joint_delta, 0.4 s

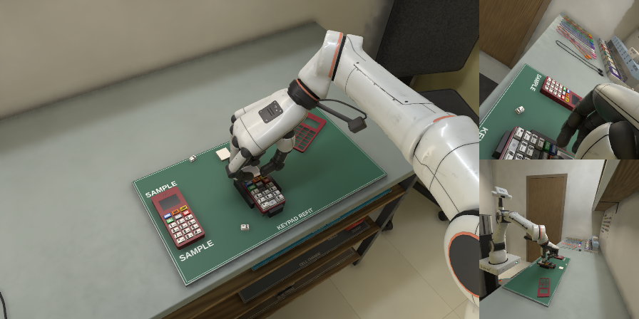R joints 17 28 75 8 104 -139, 643 -28 51, 1 7 -100, 12 99 7, 4, tips 24 48 155, 26 85 157, 9 61 105, -14 56 92, -31 57 81. Torso joints 331. Base. Camera 262 267 688, 53 -35 -77, -50 -86 5

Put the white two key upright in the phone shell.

R483352705618302665499t500500500i500500500m500500501r499500501l501499502
